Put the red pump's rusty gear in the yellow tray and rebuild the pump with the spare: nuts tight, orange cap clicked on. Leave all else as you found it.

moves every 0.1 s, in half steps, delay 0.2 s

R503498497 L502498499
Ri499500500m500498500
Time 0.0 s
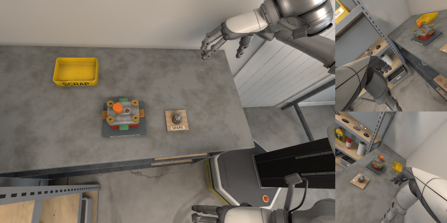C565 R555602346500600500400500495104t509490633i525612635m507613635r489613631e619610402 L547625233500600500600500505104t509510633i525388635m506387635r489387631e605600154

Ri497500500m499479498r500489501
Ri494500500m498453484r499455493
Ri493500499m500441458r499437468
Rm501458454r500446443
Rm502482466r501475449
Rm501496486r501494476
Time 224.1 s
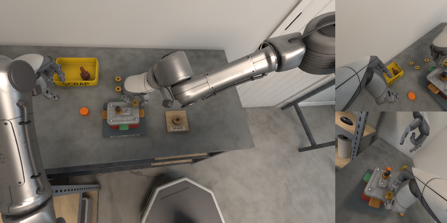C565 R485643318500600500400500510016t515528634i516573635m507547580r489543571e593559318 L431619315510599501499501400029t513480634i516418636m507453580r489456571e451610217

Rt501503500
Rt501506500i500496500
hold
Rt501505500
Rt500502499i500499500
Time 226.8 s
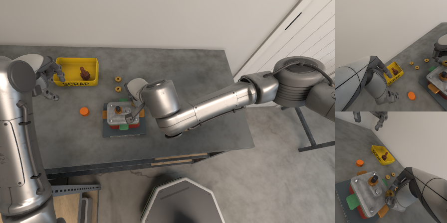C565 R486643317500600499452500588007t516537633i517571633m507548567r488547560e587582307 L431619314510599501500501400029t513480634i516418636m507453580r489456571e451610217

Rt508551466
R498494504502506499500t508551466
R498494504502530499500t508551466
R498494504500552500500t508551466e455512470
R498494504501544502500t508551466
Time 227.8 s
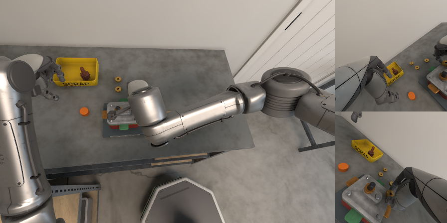C565 R485643317500600500477500597007t516537633i517572633m507548567r488547560e580584302 L431619314510599501500501400029t513480634i516418636m507453580r489456571e451609217

Rt500499500i500501500
hold
Ri500503500
Rt500502499i500502500
Rt500501499i500503500
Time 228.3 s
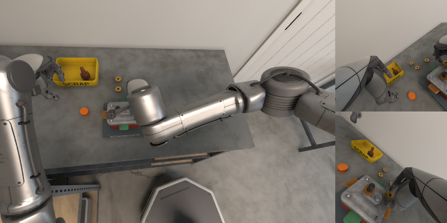C565 R485643318500600500478500597012t516532634i517573634m507548567r488547560e580584302 L431619314510599501499501400029t513480634i516418636m507453580r489456571e451609217

Rt500500499i500503500
Ri500501500
Rt500501499i500499500
Rt500501499i500498500
Rt500502499i500498500
R502498499500496500500t500502499i500497500
R503498500500474500500t501503498i500497500
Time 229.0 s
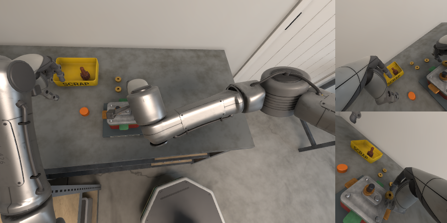C565 R485643318500600500478500598014t515531633i517574634m507548567r488547560e580584302 L431619314510599501500501400029t513480634i516418636m507453580r489456571e451610217

R503498500500450500500t501504498i500497500
R506498500500436500500e544470538
R504498499500432500500t501504499
R503496500498432501500t501504499
R503496500498436501500t501505499
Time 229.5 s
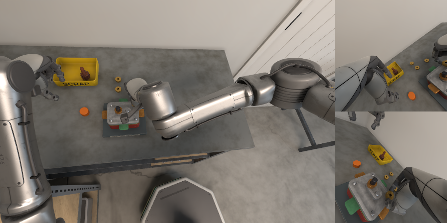C565 R485643318501600501441500581012t516532631i516571634m507548567r488547560e588579309 L431619314510599501500501400029t513480634i516418636m507453580r489456571e451610217

R503496500500458503500t501505499
Rt501506498i501498499
R503498500498496501500i501497499
Rt501507498
hold
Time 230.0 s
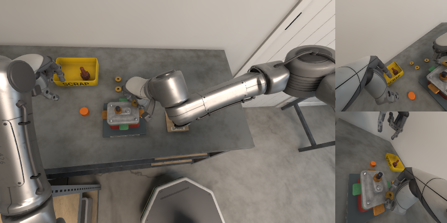C565 R485643318500600500419500559011t516533631i517571634m507548567r488547560e594575312 L431619314510599501500501400029t513480634i516418636m507453580r489456571e451610217

Rt501508498
Ri500497499
Rt501509498i500496499
hold
Rt502509498
Rt500506500i500498500m499499512r501497511
Rt501518496i503483496m499499510r501497509
Rt503532487i505468487m500500505r500499504
R501498502t503533486i505468486m500500497r500500497
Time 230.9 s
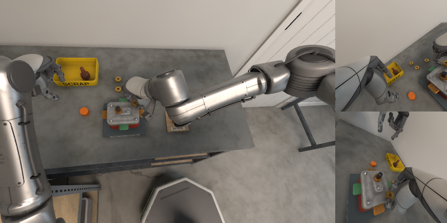C565 R485643318500600500419500559009t516533632i517571634m507547576r489544568e594575313 L431619314510599501500501400029t513480634i516418636m507453580r489456571e451609217

R500498497t503528489i503473489
R496498477t502520494i499482494m500500497r500501497e487498498
R494498460t502513496i498489497m500500497r500501497
R514498477t500505499i496496499m500500497
R539496508t497491503i498505502m500500497r500501497
